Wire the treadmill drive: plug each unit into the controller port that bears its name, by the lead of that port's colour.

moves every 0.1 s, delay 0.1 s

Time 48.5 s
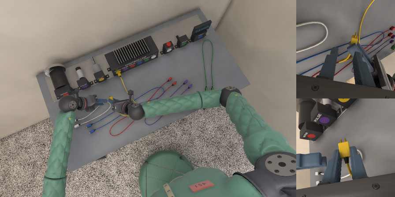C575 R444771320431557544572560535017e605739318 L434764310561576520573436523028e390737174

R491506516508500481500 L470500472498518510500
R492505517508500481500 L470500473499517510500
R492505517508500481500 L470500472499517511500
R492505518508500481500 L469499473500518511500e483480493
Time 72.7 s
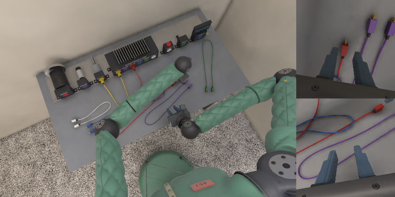C575 R532765305469571563590500544031e660705324 L544779352500600500567500425028e452729267

L499525499500496500500
L500522500
L499516499
hold
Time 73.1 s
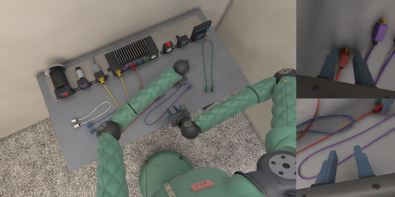C575 R532765305469571563590500544031e660705324 L544788353500600500569500428028e453732265

hold
L500500499
L500500499501500500472
hold
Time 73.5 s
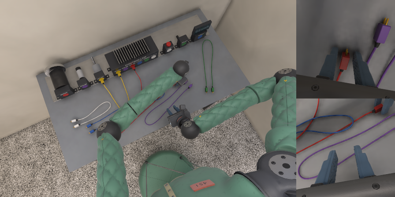C575 R532765305469571563590500544031e660705324 L544788353500600500569500428028e453732265

L499500499500500500500
hold
L500500499
hold
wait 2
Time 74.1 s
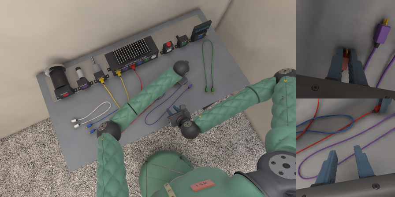C575 R532765305469571563590500544031e660705324 L544788353500600500569500428012e453732265

L499495499e502501499
R498500499500500501500 L498490498
R492500500500500503500 L494484497499498499500
R482501501499500505500 L488481495498495498500
R466502503496500510500 L477484491496490496500
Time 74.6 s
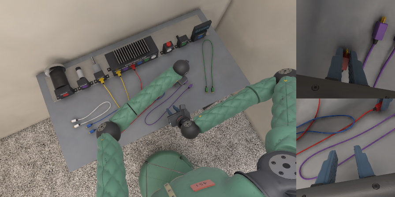C575 R530765305467570563590502544031e659707324 L542784352501600499571499429012e451732264

R453502505494500515500 L469489488495487494500
R444502507493501518500e474514507 L461494486494485492500
R441502506493500519500 L459495485494484492500e473515472
R440501506493500519500 L459496484494483491500
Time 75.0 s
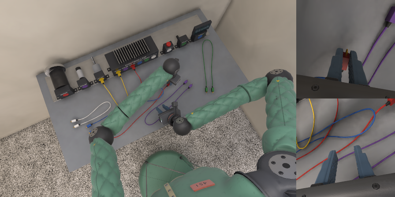C575 R511765307453567557587525542031e648713326 L529779347511599494582487444012e440736254

R441501506493500519500 L460496485494483491500
R441501507493501519500 L460496486495484491500
R442501508493501519500 L460496486495484491500
R443501507493500518500 L459495486496483490500e477514463
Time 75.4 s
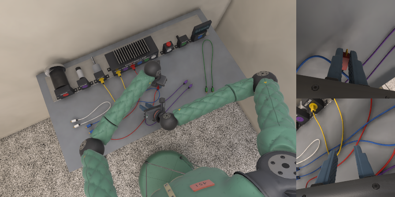C575 R487766310437559551578551537031e636722325 L513778341526596491590473466012e428741240

R447501506494500517500 L459496486497483490500
R459501504496501513500 L459496487498483490500
R474500502497501509500e484511497 L459495488498483490500
R488500500 L459495488499483489500
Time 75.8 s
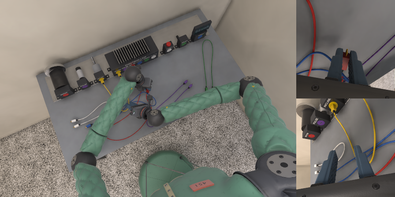C575 R467766312426549547566569531031e627729322 L496776335541591496590459490012e420746223

L460496488500484489500
R500500499 L459495488500483489500
L460495489501483490500e488508459
L459495489502483490500e490507458
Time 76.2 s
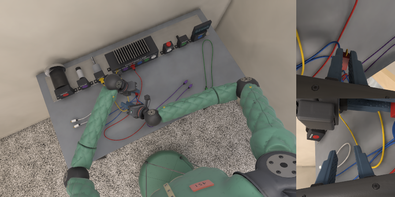C575 R465766312425548546564570531031e626729323 L480773330555584507583445511012e413750206

L458496489502484490500e491506458
L459495490502484490500
L464496491503485491500
L473497493503489494500
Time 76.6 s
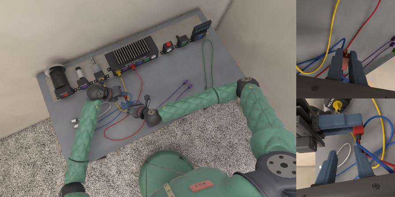C575 R465766312425548546564570531031e626729323 L463771326562575524570434527012e410752189

L482498495502493496500
L491499497501496498500
hold
L501500499500500500500
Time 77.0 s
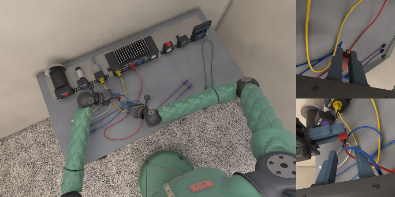C575 R465766312425548546564570531031e626729323 L456770324563571532563429532012e409752183

hold
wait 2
L502500500
R501500500
L502500500
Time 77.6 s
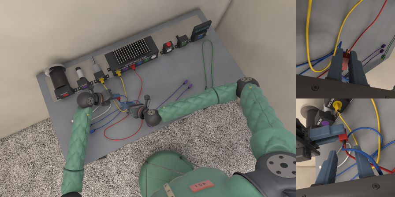C575 R465766312425548546564570531031e626729323 L456770324563571532563429531012e409752183

hold
hold
hold
R496503503
R491505508500499501500
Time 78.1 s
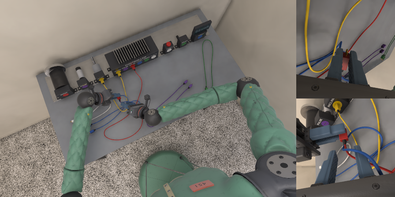C575 R465766313425548546564570531031e626729323 L457770324563571531563429531012e409752184

R486507513
R484508516
R484508514
R488507511
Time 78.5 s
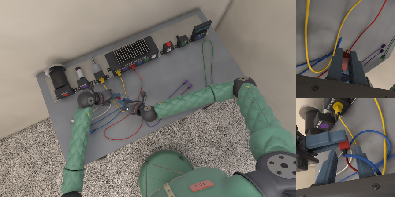C575 R458770319425547546563571531031e621729324 L457770325563571531563429531012e409752184

R494504505
hold
R500500500
R500500500500500500469
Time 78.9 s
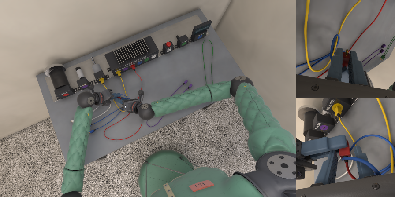C575 R456771320425547546563571531031e619730324 L457770324563571531563429531012e409752184

hold
R501500499
hold
hold
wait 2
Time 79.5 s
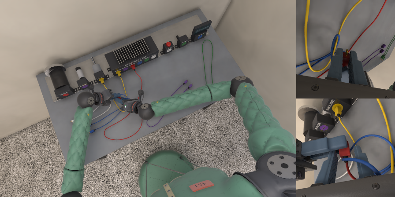C575 R456771320425547546563571531030e619730324 L457770324563571531563429531012e409752184

hold
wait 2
L500500499500500500516
hold
hold
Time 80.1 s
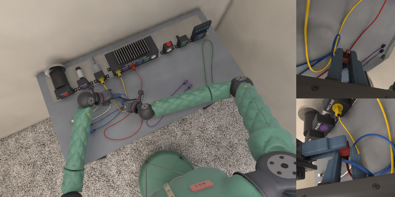C575 R456771320425547546563571531017e619730324 L457771324563571531563429531020e409752184

hold
L498496498
L493490496
L490480491499502502500
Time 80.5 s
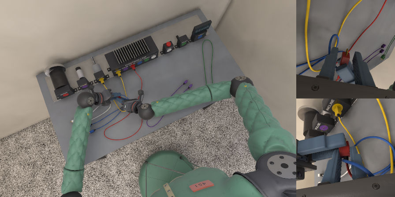C575 R456771320425547546563571531017e619730324 L456769324563571531563429531028e408751183

L490470485498504505500
L494460479497507509500e478482507
L501455476496510512500
R494501498501500498500 L506452475495512514500
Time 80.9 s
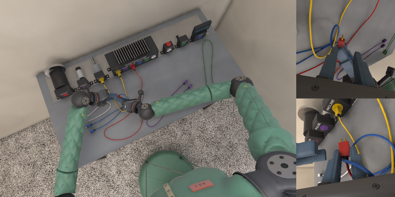C575 R456771320425547546563571531017e619730324 L453756318559577525571436529028e399744185

R482502497502500495500 L508450474495513515500
R466503495504500491500 L508449473495514515500
R454504494506500487500 L508449474496514515500e482474531
R447505492507500485500 L507449475497513515500e485474532
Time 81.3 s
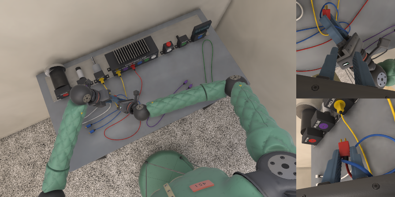C575 R447772319429552548569564534017e602730327 L456736307544589510587455518028e389733194

R445504492507500484500 L508449475498513516500e486473534
R447504492507500485500 L508450475499513516500e487471535
R453503494506500486500 L508455478499512514500e490473533
R456503493505500487500 L507457480500511513500e484464531
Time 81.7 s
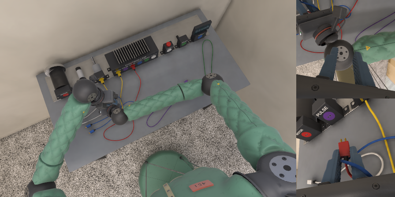C575 R425774316441560554581544540017e572728327 L459716298525597502597475503028e384722207

R456502494505500487500 L507458481500511512500e475448529
R457503494505500488500 L506460482500510512500e470436526
R454502494506500487500 L506463484501509511500e474436523
R451503493507500486500 L505471486501507509500e481447518
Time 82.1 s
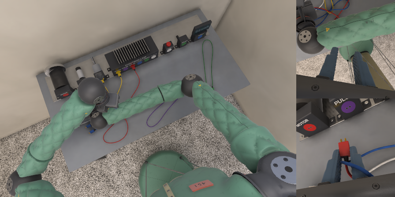C575 R406775313452565559587525543017e547723322 L461699290507600499599493489028e373699218

R449503494507500486500 L504480490501505506500e488464512
R453505498506500487500 L502491495e496484505
R461508505504500490500 Le499496501
R472511514502500494500
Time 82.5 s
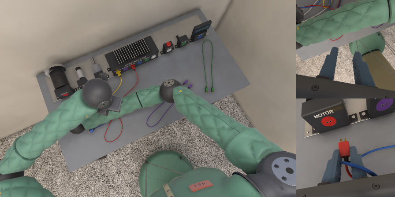C575 R386777311465567565590504544017e521717311 L461692287500600500599500483028e370689221

R484511519501500498500
R492507516
R496504511
R498502505
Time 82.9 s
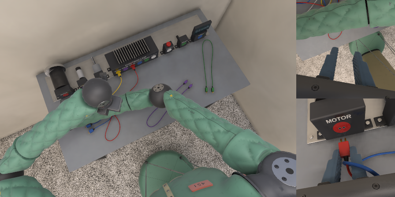C575 R379781318468568566590500544017e516716308 L462692287500600500599500483028e370689221

hold
hold
L502500500
hold
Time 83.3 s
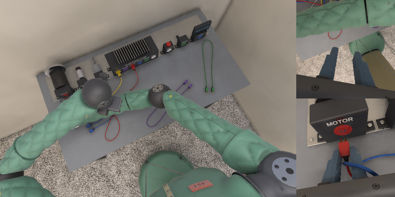C575 R378781318467567566590500544017e516716307 L462692287500600500599500483028e370689221

hold
hold
hold
R502499500 L503500500
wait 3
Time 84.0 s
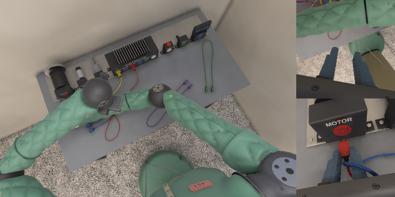C575 R378781319467567566590500544017e516716308 L462692288500600500599500483028e370689221

R500498502
R500497505
R499497507
R499498507
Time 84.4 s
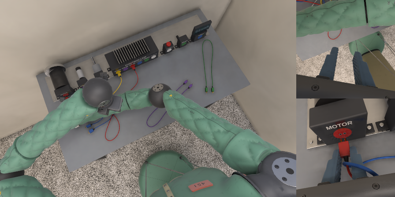C575 R378781320467567566590500544017e516715308 L462692288500600500599500483028e370689221

R498499507
R498500507
R497500508
R497501510501500500500
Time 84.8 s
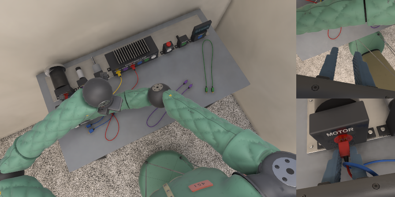C575 R376780322468568566590500544017e515714308 L462692287500600500599500483028e370689221

R496501513 L501500500
R495501513
R496501513
R498501508
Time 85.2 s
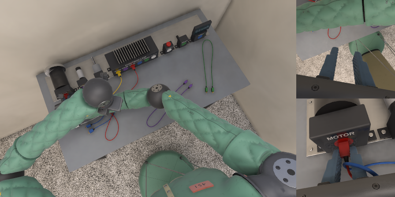C575 R376780324468568566590499544017e514714307 L462692287500600500599500483028e370689221

R500500504
R502500499
R503500498
hold
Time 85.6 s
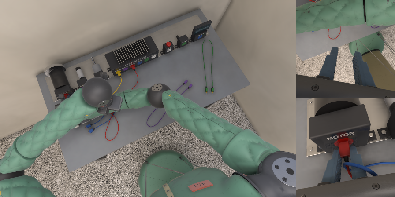C575 R376781324467567567590500544017e515714308 L462692288500600500599500483028e370689221

R502499498
hold
R502499498500500500514
hold
